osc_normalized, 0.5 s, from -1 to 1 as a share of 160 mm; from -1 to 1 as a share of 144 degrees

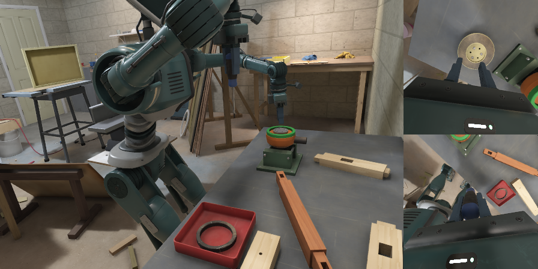R 312 -60 1128, 0 0 -100, 72 -69 0, 28. L 442 282 865, 6 1 -100, 15 -99 0, 38. Base. Camera 468 -843 1227, -31 89 -34, 95 29 -10

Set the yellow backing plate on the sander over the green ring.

[0.000, 0.000, 0.000, 0.000, 0.000, 0.000, 1.00, -0.011, 0.120, -0.293, 0.001, 0.020, 0.028, 0.30, 0.000, 0.000, 0.000]
